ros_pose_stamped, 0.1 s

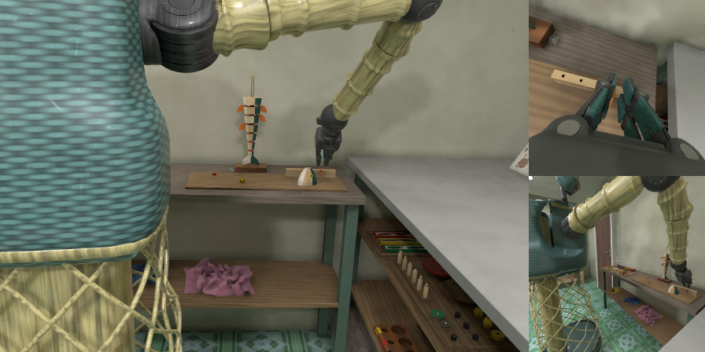R 723 -635 88, 69 -2 -72, -3 -100 -1, 15. Base. Camera -826 -316 463, 96 -7 -28, -6 -100 3
pose: {position: {x: 0.7234, y: -0.6347, z: 0.0878}, orientation: {x: 0.927, y: -0.015, z: 0.374, w: 0.003}}
gripper: {position: 0.0146}
base: {forward: 0.0000, left: 0.0000, turn_left: 0.000}

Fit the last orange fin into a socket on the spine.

pose: {position: {x: 0.7231, y: -0.6351, z: 0.0687}, orientation: {x: 0.927, y: -0.015, z: 0.374, w: 0.003}}
base: {forward: 0.0001, left: 0.0000, turn_left: 0.000}
